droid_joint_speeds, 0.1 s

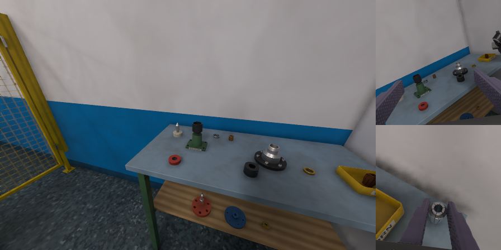R joints -35 46 73 115 13 -106 -124, 119 -778 48, -16 -74 -66, -98 21 0, 32. L joints 31 43 30 136 -63 79 -10, 325 167 309, 37 -93 -7, -92 -36 -14, 128. Torso joints 213. Camera 157 -30 398, 87 -30 -40, -33 -95 0

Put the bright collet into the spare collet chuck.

[0.01, 0.29, 0.37, 0.00, 0.40, -0.27, -0.46, 1.00, 0.01, 0.00, -0.01, 0.00, -0.01, -0.01, 0.00, 0.00, 0.000]
